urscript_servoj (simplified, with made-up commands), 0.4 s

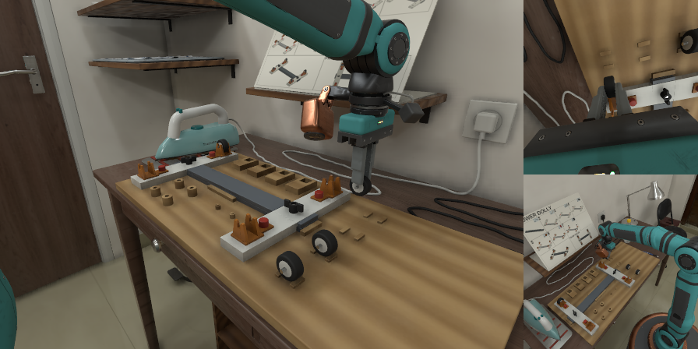R joints -11 5 105 0 70 -101, 678 117 856, 0 0 -100, -93 -37 0, 17. Camera 315 -322 1084, 32 87 -38, 94 -35 -2
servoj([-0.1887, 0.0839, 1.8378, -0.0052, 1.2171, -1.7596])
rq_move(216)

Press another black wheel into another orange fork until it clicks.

servoj([-0.2934, 0.0605, 1.8201, -0.0016, 1.2565, -1.6655])
rq_move(255)
